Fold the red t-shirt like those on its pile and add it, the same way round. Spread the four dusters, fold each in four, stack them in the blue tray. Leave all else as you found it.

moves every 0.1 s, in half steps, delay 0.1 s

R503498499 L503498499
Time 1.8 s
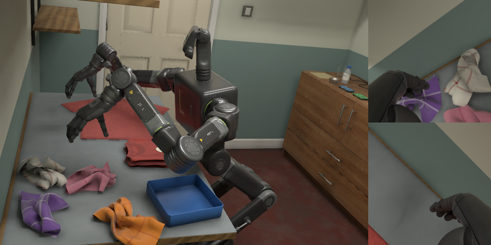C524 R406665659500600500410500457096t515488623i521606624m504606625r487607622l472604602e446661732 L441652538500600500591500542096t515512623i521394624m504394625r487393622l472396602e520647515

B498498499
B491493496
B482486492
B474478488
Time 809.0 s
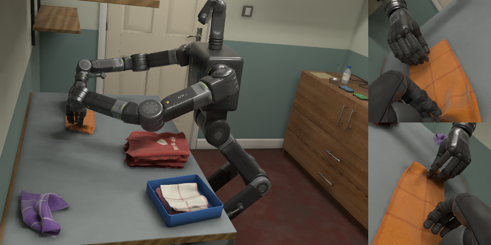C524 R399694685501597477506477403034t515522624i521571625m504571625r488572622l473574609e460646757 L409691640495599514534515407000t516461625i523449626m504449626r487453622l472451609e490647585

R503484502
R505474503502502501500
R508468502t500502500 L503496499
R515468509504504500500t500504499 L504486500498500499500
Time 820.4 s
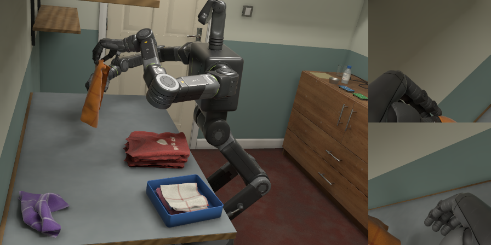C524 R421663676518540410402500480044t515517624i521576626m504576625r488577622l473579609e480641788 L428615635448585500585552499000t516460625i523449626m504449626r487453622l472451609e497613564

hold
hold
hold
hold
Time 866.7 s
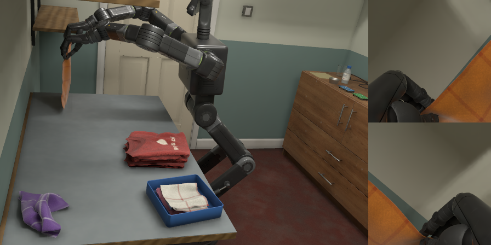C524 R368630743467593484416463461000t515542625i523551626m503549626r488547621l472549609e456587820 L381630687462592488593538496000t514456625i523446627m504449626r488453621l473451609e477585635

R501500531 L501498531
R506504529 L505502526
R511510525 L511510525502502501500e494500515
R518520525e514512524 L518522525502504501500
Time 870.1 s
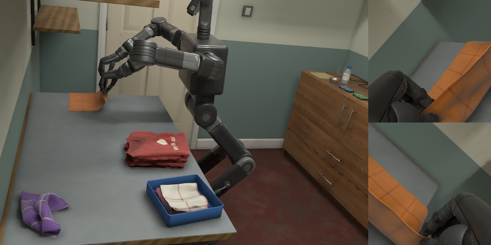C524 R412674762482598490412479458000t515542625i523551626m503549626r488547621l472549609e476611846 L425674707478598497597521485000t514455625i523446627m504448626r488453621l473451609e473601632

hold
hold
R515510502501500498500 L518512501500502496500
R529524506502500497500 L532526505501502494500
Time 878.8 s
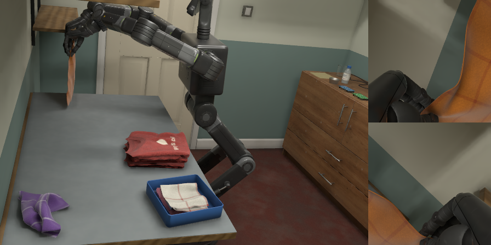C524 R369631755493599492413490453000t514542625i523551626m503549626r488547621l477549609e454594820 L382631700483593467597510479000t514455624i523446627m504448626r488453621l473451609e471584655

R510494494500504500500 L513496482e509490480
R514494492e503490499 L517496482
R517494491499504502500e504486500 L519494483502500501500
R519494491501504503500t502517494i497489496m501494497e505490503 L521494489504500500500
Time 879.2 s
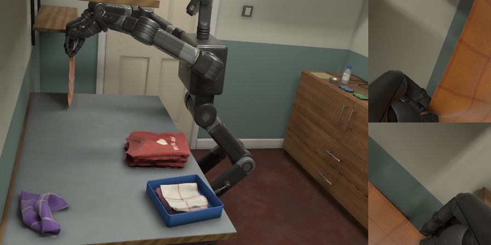C524 R370630754492599492412490454000t515542625i523551626m503549626r488547621l473549609e454593820 L384630698483593467597510479000t514455624i523446627m504448626r488453621l473451609e472583652

R526496495t501511496i498492497m501496498 L524496491504500500500
R531498499500502500500 L529498498504500500500
R534496506500502500500 L535496504504500500500
R539496509501502503500 L538494506505500499500
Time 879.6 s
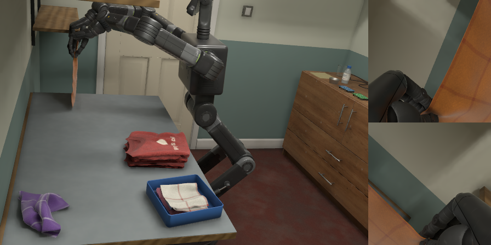C524 R376630754491599493411489456000t514540625i522550625m503549626r488547621l473549609e457592824 L390630697482594470597511479000t514455624i523446627m504448626r488453621l473451609e475581646

R542496508501502503500t502514496 L540494507507500500500
R540496507502504501500m501495498 L540496507
R537498508500502500500m501496498 L538498506504500500500
R534498509 L535498507504500500500e512488488
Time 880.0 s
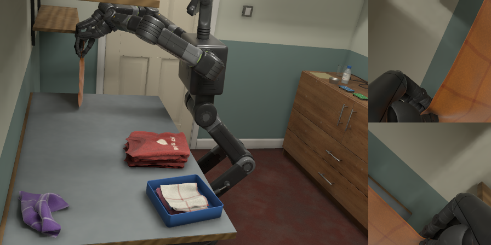C524 R384630755490599493410488458000t514540626i522550625m503549626r488547621l473549609e461592829 L398630699482595474597512479000t514455624i523446627m504448626r488453621l473451609e477579642

R533498508499500502500m501495498 L532498505504502500500e511488490
R531496507 L532498505504502500500
R531498507 L532498505
R529498506 L529498506503500499500
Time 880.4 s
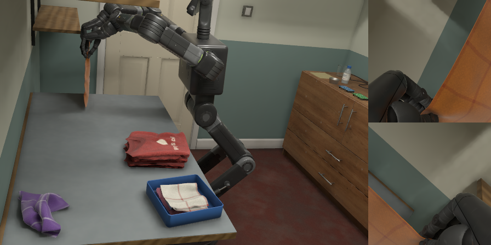C524 R390630757489599493410487458000t514540626i522550625m504548627r488547621l473549609e465593833 L404630700482595476597513479000t514455624i523446627m504448626r488453621l473451609e479577640

R528498507 L527498505503500499500
R525496508e515500514 L525498505504500500500
R522496506499500502500e515500514 L523496504
R520498505 L520496505
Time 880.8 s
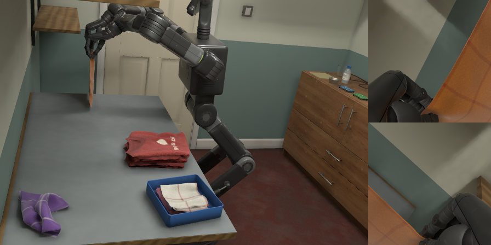C524 R394630759489599493410487458000t514540626i522550625m504548627r488547621l473549609e467594835 L408630702482596479597514479000t514455624i523446627m504448626r488453621l473451609e480576638

hold
L505500499
R502496497
hold
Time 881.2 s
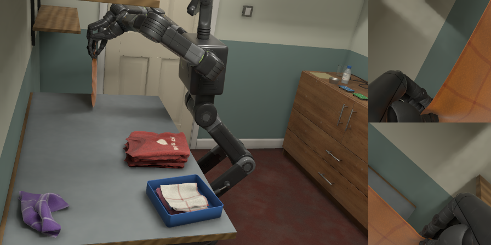C524 R396630759488599492410486458000t514540626i522550625m504548627r488547621l473549609e469594837 L410630702482596479597514479000t514455624i523446627m504448626r488453621l473451609e481576638

R504496498
hold
hold
R504496500 L504496498
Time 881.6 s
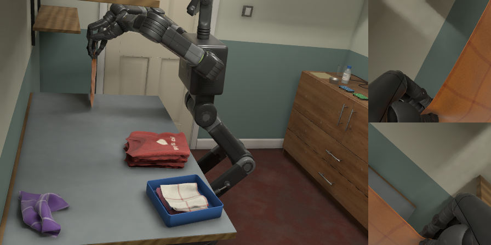C524 R396630759488599492410486458000t514540626i522550625m504548627r488547621l473549609e469594837 L410630702482596479597514479000t514455624i523446627m504448626r488453621l473451609e481576638

R505496499
R505496499
L504498498
hold
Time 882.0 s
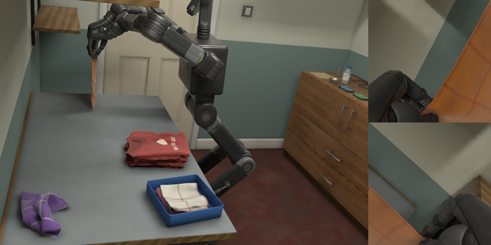C524 R396629759488599492410486458000t514540626i522550625m504548627r488547621l473549609e469594837 L410630702482596479597514479000t514455624i523446627m504448626r488453621l473451609e481576638

hold
hold
hold
hold
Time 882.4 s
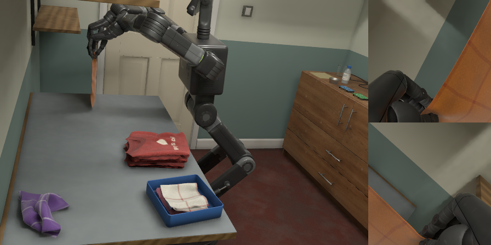C524 R396629759488599492410486458000t514540626i522550625m504548627r488547621l473549609e469594837 L410630702482596479597514479000t514455624i523446627m504448626r488453621l473451609e481576638

hold
hold
hold
hold
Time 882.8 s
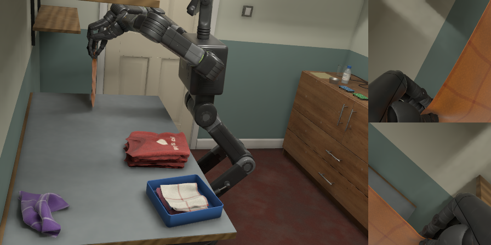C524 R396629759488599492410486458000t514540626i522550625m504548627r488547621l473549609e469594837 L410630702482596479597514479000t514455624i523446627m504448626r488453621l473451609e481576638

hold
hold
L505498499502500501500
R511500502502500501500 L511500504
R518502506 L516500512502498501500
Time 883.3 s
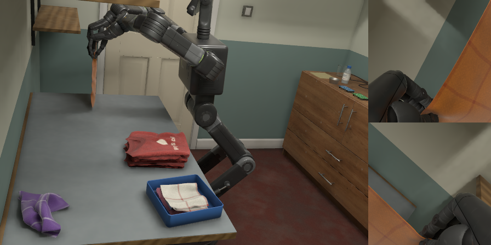C524 R397630759488599493410486458000t514540626i522550625m504548627r488547621l473549609e469594837 L410630702482596479597514479000t514455624i523446627m504448626r488453621l473451609e481576637

R523504509503500499500 L523502516
R523506509503502499500 L525506517500498500500
R523514509 L522516513503498499500
R521522508 L521522512503498499500e495502509
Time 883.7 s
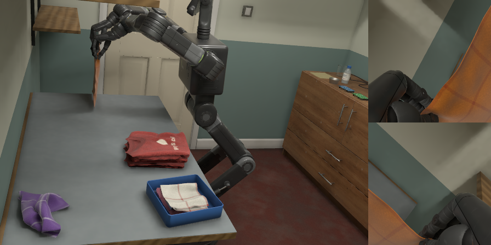C524 R401632762488599494410487459000t514540626i522550625m504548627r488547621l473549609e471596840 L415632706482596480597514481000t514455624i523446627m504448626r488453621l473451609e480575639

R523528509 L522528510503498499500e495502509
R525530508 L524528510501498498500e495502509
R529530510499498497500 L528530507502498497500e494506506
R531528507500498496500 L532528505502500497500
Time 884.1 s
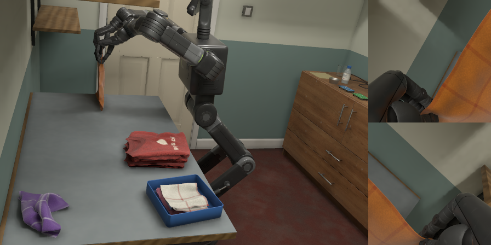C524 R405637763488599494410487458000t515540626i522550625m504548627r488547621l473549609e474599842 L418637708483597481598513483000t514455624i523446627m504448626r488453621l473451609e480576640

R534526506501500494500 L535528504503500495500
R536528505501500494500 L535528504501500494500
R535528507500500496500 L535528507
R535530507500498496500 L536530510500500496500
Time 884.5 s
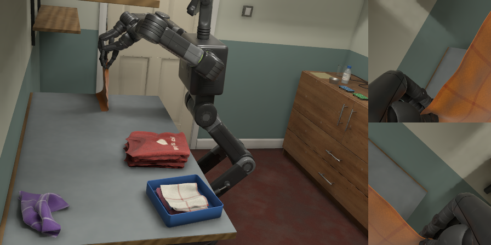C524 R412644765492600494410491458000t515540626i522550625m504548627r488547621l473549609e478603846 L426644709487597482598510483000t514455624i523446627m504448626r488453621l473451609e479578640

R535530507501498494500 L537530508500500496500
R535530507501500494500 L535530507499500495500
R535530507501500494500 L535530507499500495500
R535530507 L535530507501500494500e494504510
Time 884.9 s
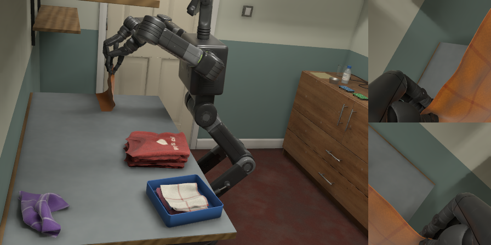C524 R419651767496600495410494458000t515540626i522550625m504548627r488547621l473549609e481607849 L433651711490598481598507483000t514455624i523446627m504448626r488453621l473451609e477580641

R535530507500498496500 L535530507
R534528506500498496500 L534528506500500496500
R534526506501500494500 L534528506499500495500
R534526506501500494500 L532528505499500495500
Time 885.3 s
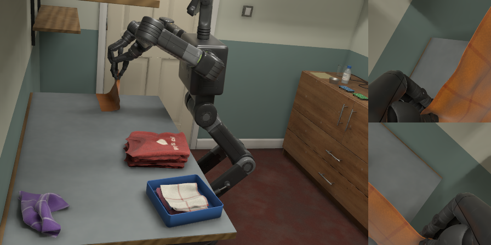C524 R426657769500600495410497457000t515540626i522550625m504548627r488547621l473549609e486610851 L440657713493598482598503483000t514455624i523446627m504448626r488453621l473451609e476581643

R531526507 L531526507500500496500
R529526506500498496500 L529526506500500496500
R527526505501498494500 L529524506501500494500
R526522504502500492500 L526522506501500491500
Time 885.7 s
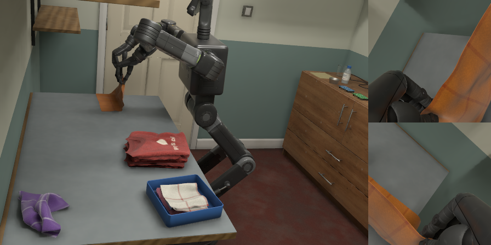C524 R431662770503600495410500456000t515540626i522550625m504548627r488547621l473549609e489613852 L445662714496598482598500483000t514455624i523446627m504448626r488453621l473451609e474583645

R523520504503500490500 L523522504502500489500
R521520503504500489500 L521520503503500488500
R520518502504500489500 L520518502503500488500
R518514501503500490500 L518514501502500489500e497504505
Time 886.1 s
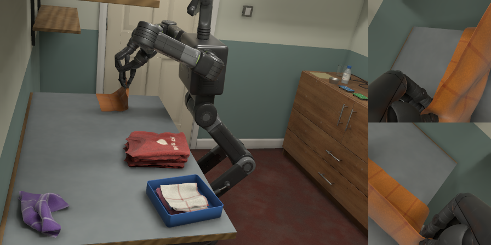C524 R436667771510599498410508456000t515540626i522550625m504548627r488547621l473549609e490614853 L450667716505598483598492483000t514455624i523445627m504448626r488453621l473451609e472587645

R512508500 L512508500
hold
hold
hold
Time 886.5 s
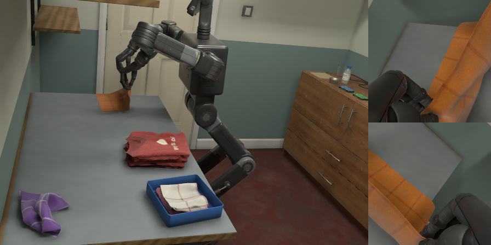C524 R438668771513599499411511456000t515540626i522550625m504548627r488547621l473549609e490614853 L452668716507598483598490483000t514455624i523445627m504448626r488453621l473451609e472587646

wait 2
R499498497 L498500499
R497500498
hold
R501498498
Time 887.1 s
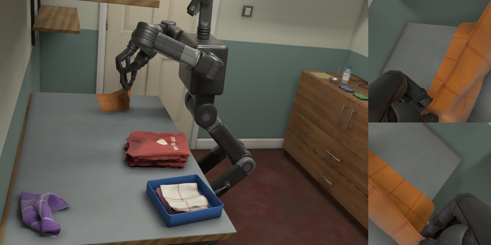C524 R437669771513599499411511456000t515540626i522550625m504548627r488547621l473549609e489614853 L451668716507598483598490483000t514455624i523445627m504448626r488453621l473451609e472587646

hold
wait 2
R493500496501500498500 L495500497
R485500494 L489500496501498498500
R478500490502500497500e478484487 L483500493500496496500
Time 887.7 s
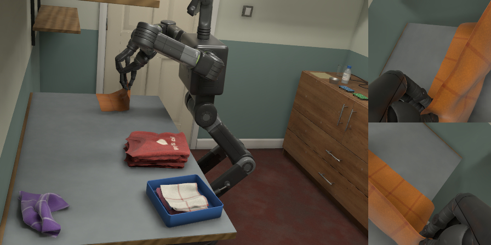C524 R437669771513599499411511456000t515540626i522550626m504548627r488547621l473549609e489614852 L451669716507598483598490483000t514455624i523445627m504448626r488453621l473451609e472587646

R476502490502500497500e474482485 L482500492501496494500
R476504490503498495500e473480486 L482502492500498496500
R476504490 L481506493500498496500
R474504489503500495500 L480506495501496494500
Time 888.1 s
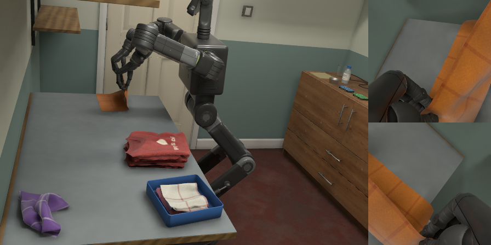C524 R431670769517599501412515456000t515540626i522550626m504548627r488547621l473549609e482609849 L446669714512598484598486485000t514455624i523445627m504448626r488453621l473451609e472589645

R473508491503500495500 L479508492500496493500
R471510490503500495500 L477508491500496493500
R472510488502498497500 L477510491500496496500
R474512489502498497500 L479512492502496497500
